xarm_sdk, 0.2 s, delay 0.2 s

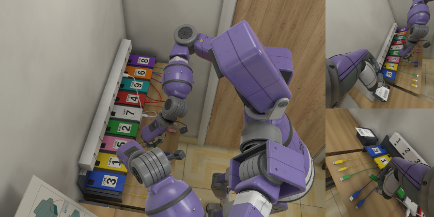R 395 10 974, -5 -1 -100, 87 49 -5, 0, tips 17 37 107, 19 52 108, 7 45 63, -10 43 56. L 393 234 1259, 0 0 -100, -71 70 0, 4, tips 18 -33 107, 18 -61 108, 6 -43 74, -10 -40 66. Base. Camera 256 595 2078, 10 -57 -82, -98 -17 0
right.set_servo_cartesian([394.9, 10.4, 973.7, -177.4, -0.6, 119.5])
right.set_gripper_position(0)
right.move_thumb(17.3, 37.3, 106.5)
right.move_index(19.0, 51.8, 108.2)
right.move_middle(6.6, 45.3, 63.2)
right.move_ring(-10.2, 43.2, 56.1)
left.set_servo_cartesian([393.3, 233.8, 1259.4, -180.0, -0.1, -134.7])
left.set_gripper_position(38)
left.move_thumb(17.9, -33.0, 106.6)
left.move_index(18.2, -61.2, 107.6)
left.move_middle(6.3, -43.3, 74.3)
left.move_ring(-9.7, -40.1, 66.1)
base.move(0.0, 0.0, 0.0)

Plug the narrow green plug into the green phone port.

right.set_servo_cartesian([417.1, -11.9, 976.0, -177.3, 1.3, 90.7])
right.move_thumb(18.3, 44.8, 102.4)
right.move_index(20.0, 45.4, 104.6)
right.move_middle(6.6, 45.4, 63.1)
right.move_ring(-10.2, 42.7, 56.4)
left.set_servo_cartesian([393.3, 233.8, 1260.0, -180.0, 0.0, -134.7])
left.set_gripper_position(40)
left.move_thumb(17.8, -32.7, 107.1)
left.move_index(18.2, -61.4, 107.6)
left.move_middle(6.3, -43.3, 74.4)
left.move_ring(-9.7, -40.1, 66.2)
base.move(0.1, 0.0, 0.0)
